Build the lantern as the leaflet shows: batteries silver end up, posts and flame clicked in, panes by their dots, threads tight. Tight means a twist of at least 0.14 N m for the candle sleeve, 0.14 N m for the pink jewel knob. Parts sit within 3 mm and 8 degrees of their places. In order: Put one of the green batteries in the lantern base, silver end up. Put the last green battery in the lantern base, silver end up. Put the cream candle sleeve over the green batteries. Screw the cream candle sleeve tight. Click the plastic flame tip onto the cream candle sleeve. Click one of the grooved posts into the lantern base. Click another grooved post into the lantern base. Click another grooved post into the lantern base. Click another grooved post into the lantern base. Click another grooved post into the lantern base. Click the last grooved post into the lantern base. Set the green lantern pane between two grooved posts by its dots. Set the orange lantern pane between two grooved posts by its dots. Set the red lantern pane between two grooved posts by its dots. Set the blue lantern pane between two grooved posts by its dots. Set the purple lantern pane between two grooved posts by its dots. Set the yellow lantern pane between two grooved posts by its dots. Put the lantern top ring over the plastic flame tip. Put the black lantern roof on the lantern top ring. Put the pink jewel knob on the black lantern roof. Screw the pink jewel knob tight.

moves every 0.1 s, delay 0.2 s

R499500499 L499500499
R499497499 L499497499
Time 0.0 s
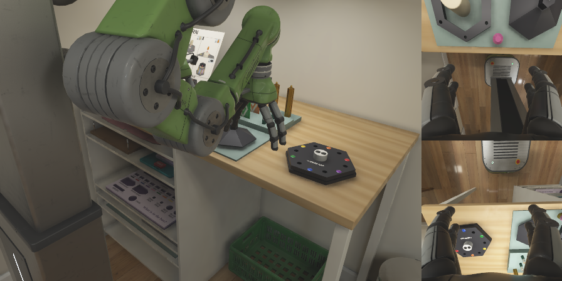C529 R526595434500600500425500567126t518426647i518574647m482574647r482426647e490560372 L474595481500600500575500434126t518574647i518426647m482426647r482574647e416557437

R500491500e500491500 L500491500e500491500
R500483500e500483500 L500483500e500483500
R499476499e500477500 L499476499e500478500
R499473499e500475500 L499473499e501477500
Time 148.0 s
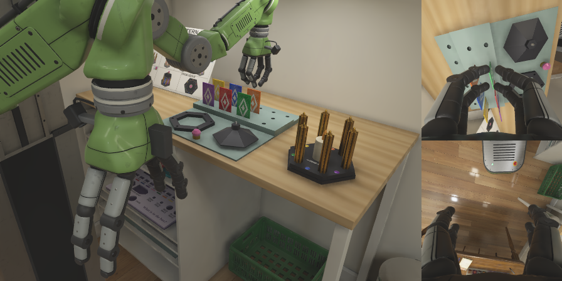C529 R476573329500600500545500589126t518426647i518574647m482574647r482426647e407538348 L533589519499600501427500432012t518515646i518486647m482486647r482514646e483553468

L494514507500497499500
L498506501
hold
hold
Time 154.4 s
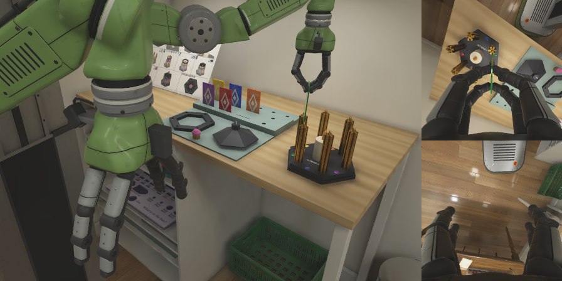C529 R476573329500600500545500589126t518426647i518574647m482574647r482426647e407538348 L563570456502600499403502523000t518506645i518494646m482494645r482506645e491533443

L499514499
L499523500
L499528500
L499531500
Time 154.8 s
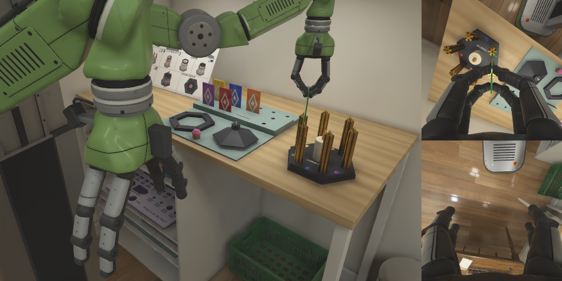C529 R476573329500600500545500589126t518426647i518574647m482574647r482426647e407538348 L563578456501600499403501523000t518506645i518494646m482494645r482506645e491537443

L499531500
L498528499
L498525499
L499519500
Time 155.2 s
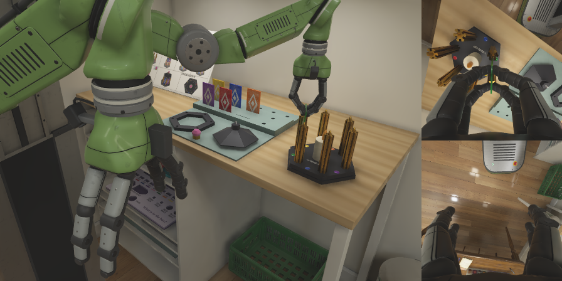C529 R476573329500600500545500589126t518426647i518574647m482574647r482426647e407538348 L563590456501600499403501523000t518506645i518494646m482494645r482506645e489545443

L499513500t500476485i500536474m500535475r500466477
L498508500t500491496i500514494m500513494r500487494
L498505500t500501500i500500501m500500501r500500501
Lt500501500i500499500m500499500r500501500
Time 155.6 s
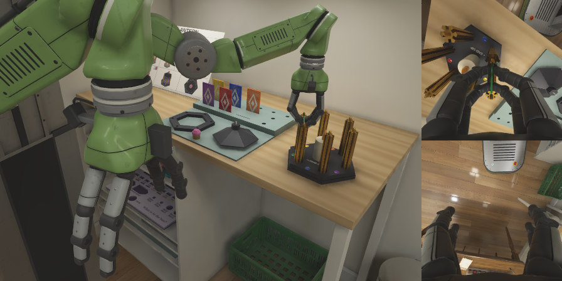C529 R476573329500600500545500589126t518426647i518574647m482574647r482426647e407538348 L563596456501600499403502523000t518506645i518494646m482494646r482506646e488548443

Lt500501499i500499499m500499499r500501499
Lt500501499i500498499m500498499r500501499
Lt500504500i500494500m500495500r500504500
L499500500t500506500i500493500m500494500r500506500
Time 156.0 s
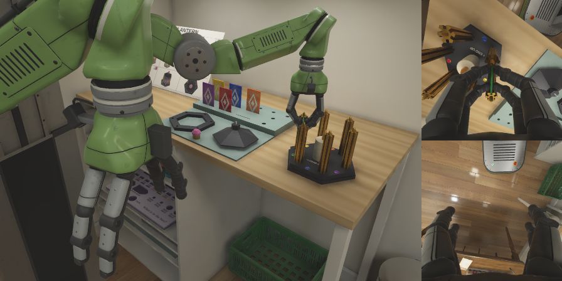C529 R476573329500600500545500589126t518426647i518574647m482574647r482426647e407538348 L563597456502600499403502523003t518509645i518491646m482491646r482509646e488549443

Lt500504501i500495500r500505501
L499492499i500498500m500498501
L499481499501500501500
L498468500
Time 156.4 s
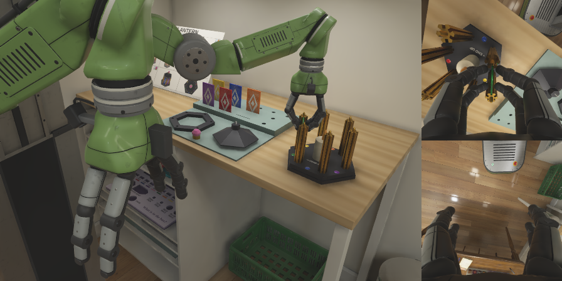C529 R476573329500600500545500589126t518426647i518574647m482574647r482426647e407538348 L563595455501600499403501523013t518514646i518485646m482485646r482514646e488548443

L498456502
L496454511500507501500
L492463526500519501500
L488479541500530501500t500501500m500499500r500501500
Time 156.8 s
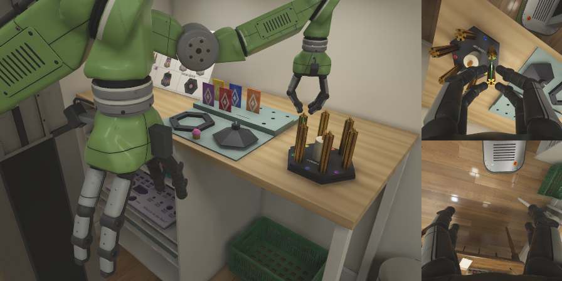C529 R476573329500600500545500589126t518426647i518574647m482574647r482426647e407538348 L562578459500600500405501531013t518514646i518485646m482486647r482514647e490540444

L485496551500537501500
L484507555500540500500
L485510557501541500500
L484511556501541500500
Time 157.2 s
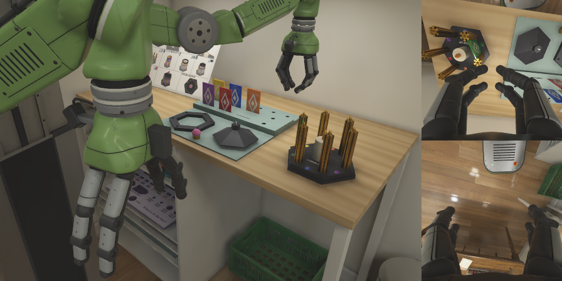C529 R476573329500600500545500589126t518426647i518574647m482574647r482426647e407538348 L556577481500600499435501576014t518515646i518485646m482485647r482515647e488534450

L484510555501542500500
L484510555501541500500
L484510555501541499500
L484510555501541499500
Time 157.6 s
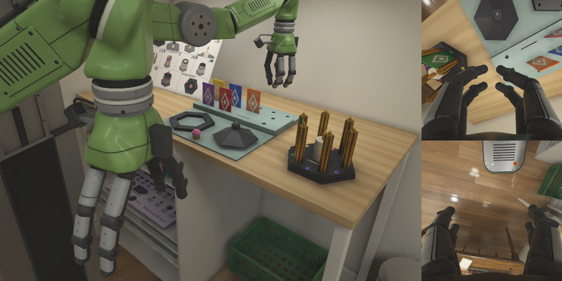C529 R476573329500600500545500589126t518426647i518574647m482574647r482426647e407538348 L550582502499600499484501599014t518515646i518485646m482485647r482515647e487532460

L484510556501541499500
L485512553501540500500
L486514547502539500500
L489516535502529499500e502494519
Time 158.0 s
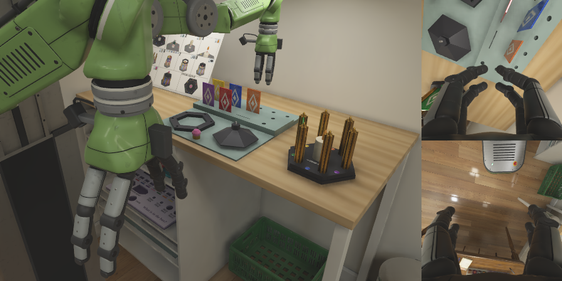C529 R476573329500600500545500589126t518426647i518574647m482574647r482426647e407538348 L542587525500600499543501590014t518515646i518485646m482485647r482515647e488528472

L493518521501514499500e501500512
L497514509
L499507501
hold
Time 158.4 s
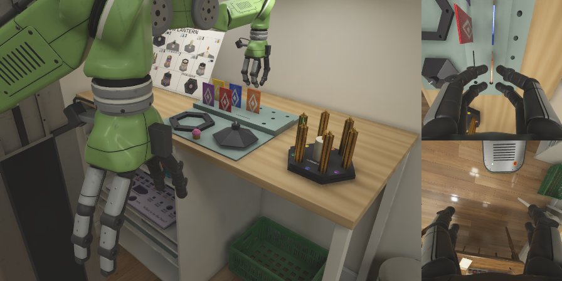C529 R476573329500600500545500589126t518426647i518574647m482574647r482426647e407538348 L539595536500600499566501575014t518515646i518485646m482485647r482515647e488527478

hold
hold
L499504500
L499509499
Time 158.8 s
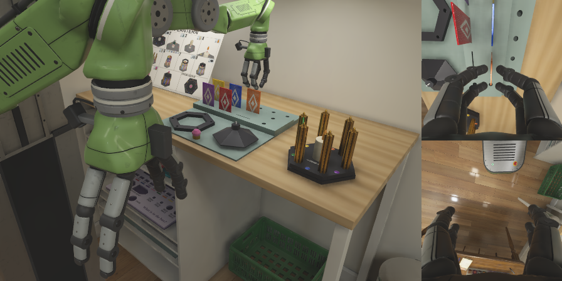C529 R476573329500600500545500589126t518426647i518574647m482574647r482426647e407538348 L539595536500600500565500576014t518515646i518485646m482485647r482515647e488528478

L499511499
L499510499t500498500i500502500m500504500r500497500
L498507499t500496500i500504500m500506500r500495500
L498504499t500496500i500504500m500506500r500495500
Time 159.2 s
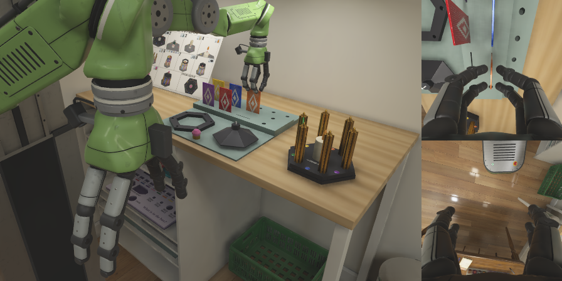C529 R476573329500600500545500589126t518426647i518574647m482574647r482426647e407538348 L539599536500600500565500576013t518515646i518486646m482485647r482515647e489530478

Lt500496500i500505500m500506499r500495500
L499500500t500496500i500505500m500506499r500495500
Lt500496500i500505500m500505500r500495500
Lt500498500i500505500m500501500r500499500
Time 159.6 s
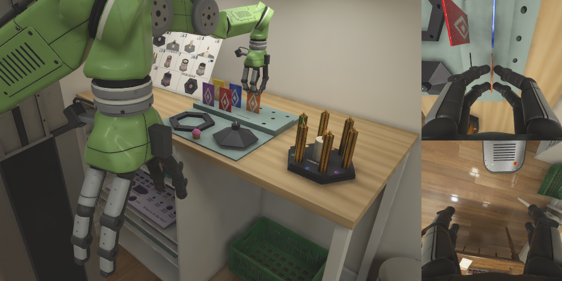C529 R476573329500600500545500589126t518426647i518574647m482574647r482426647e407538348 L539601536500600500565500576003t518509646i518491646m482492647r482509647e488530478

Lt500494497i500510496m500511495r500489495
Lt500481489i500528483m500529481r500471482
Lt500470479i500541467m500542466r500457466
Lt500468477i500543463m500544462r500455462
Lt500469478i500542464m500544463r500456463
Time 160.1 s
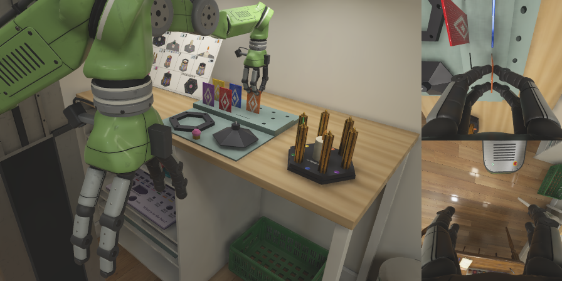C529 R476573329500600500545500589126t518426647i518574647m482574647r482426647e407538348 L539601536500600500565500576000t518507646i518494646m482494646r482507646e489530478

hold
L499496499
L499486499
L499475500
L499464499
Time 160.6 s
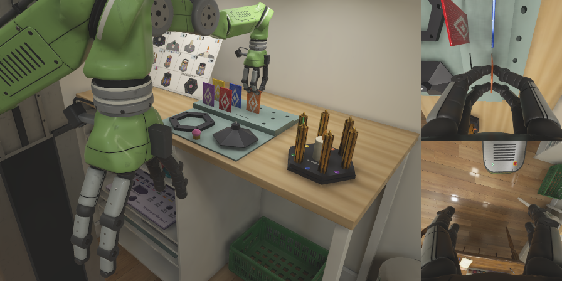C529 R476573329500600500545500589126t518426647i518574647m482574647r482426647e407538348 L539599535500600500565500576000t518506645i518494646m482494646r482506646e488530478

L501457495
L508455484
L517458471500501500500
L525468460
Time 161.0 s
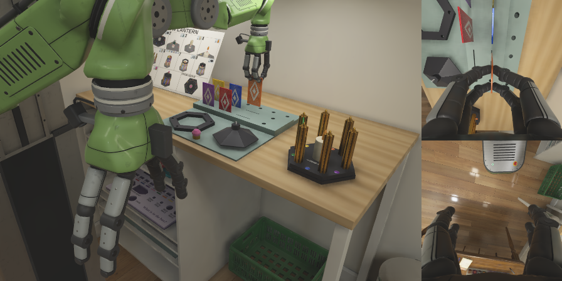C529 R476573329500600500545500589126t518426647i518574647m482574647r482426647e407538348 L540584534501600500565499576000t518506645i518494646m482494646r482506646e488524476

L529480452
L532485449
L532486450499501500500
L531485451e516490482
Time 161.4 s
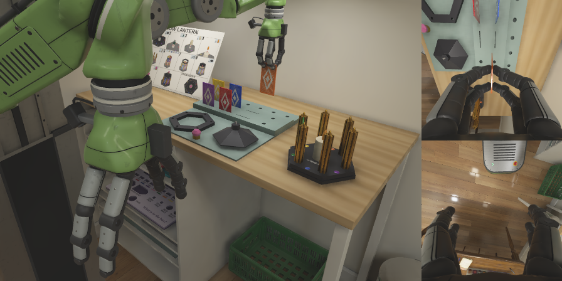C529 R476573329500600500545500589126t518426647i518574647m482574647r482426647e407538348 L552572517501600501566499575000t518506645i518494645m482494646r482506646e493520467

L530485451499501500500
L530485450
L530486450
L531485451500501500500
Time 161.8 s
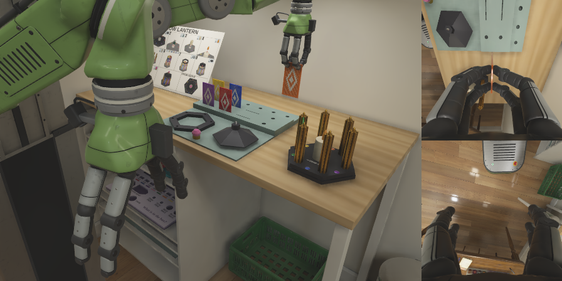C529 R476573329500600500545500589126t518426647i518574647m482574647r482426647e407538348 L567567496500600500567500574000t518506645i518494646m482494646r482506646e500517460

L531485450
L529489452499501499500
L526494456
L518503469
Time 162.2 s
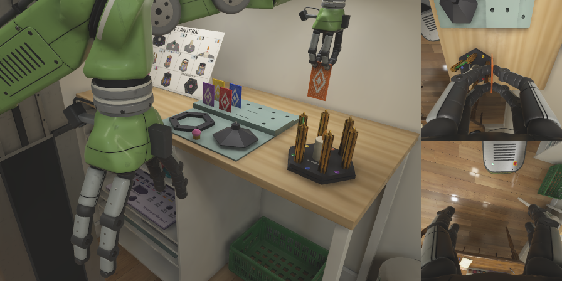C529 R476573329500600500545500589126t518426647i518574647m482574647r482426647e407538348 L582561475499600501568500574000t518506645i518494646m482494646r482506646e510512452

L509510483
L502509494500500499500
hold
L498500500
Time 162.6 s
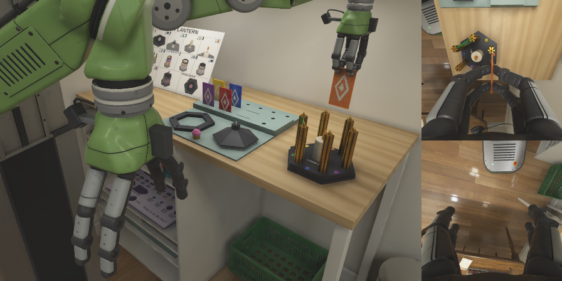C529 R476573329500600500545500589126t518426647i518574647m482574647r482426647e407538348 L590563463500600500568500573000t518506645i518494645m482494646r482506646e515513449

hold
hold
L498503498
L498507497500501500500
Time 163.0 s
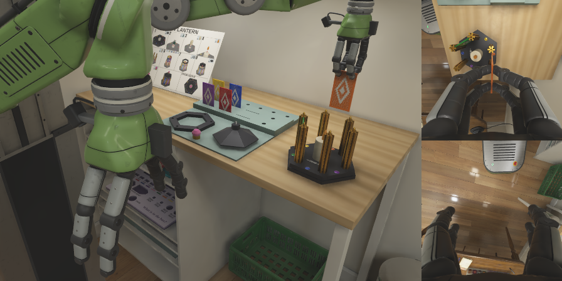C529 R476573329500600500545500589126t518426647i518574647m482574647r482426647e407538348 L590564464500600500568500573000t518506645i518494645m482494646r482506646e515514448

L498508498
L499506499
L499504500
L498503500
